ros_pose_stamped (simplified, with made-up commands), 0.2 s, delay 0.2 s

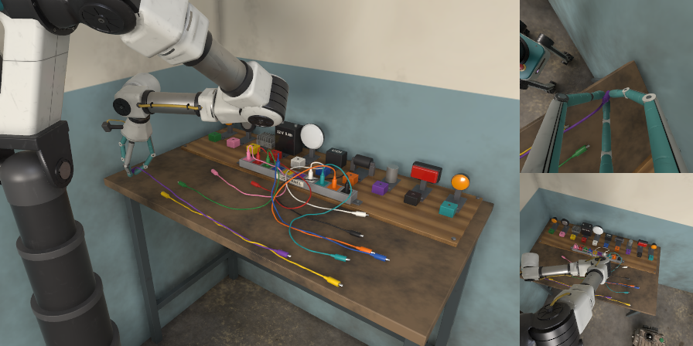R 441 34 54, 17 33 -93, 98 -1 18, 9, tips 0 -10 199, 11 6 199, -8 5 198. Base. Camera -589 -516 608, 88 13 -46, 14 -99 -1
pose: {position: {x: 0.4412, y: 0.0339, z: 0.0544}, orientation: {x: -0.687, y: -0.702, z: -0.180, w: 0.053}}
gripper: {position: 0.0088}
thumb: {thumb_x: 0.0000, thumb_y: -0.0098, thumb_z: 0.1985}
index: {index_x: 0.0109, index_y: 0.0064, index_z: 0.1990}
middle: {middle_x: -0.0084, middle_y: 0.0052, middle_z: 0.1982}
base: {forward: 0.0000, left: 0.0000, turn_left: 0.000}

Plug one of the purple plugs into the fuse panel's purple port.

pose: {position: {x: 0.4432, y: 0.0145, z: 0.0861}, orientation: {x: -0.695, y: -0.698, z: -0.164, w: 0.050}}
gripper: {position: 0.0000}
thumb: {thumb_x: 0.0000, thumb_y: 0.0037, thumb_z: 0.1930}
index: {index_x: -0.0071, index_y: -0.0041, index_z: 0.1910}
middle: {middle_x: 0.0086, middle_y: -0.0058, middle_z: 0.1902}
base: {forward: 0.0000, left: 0.0001, turn_left: 0.000}
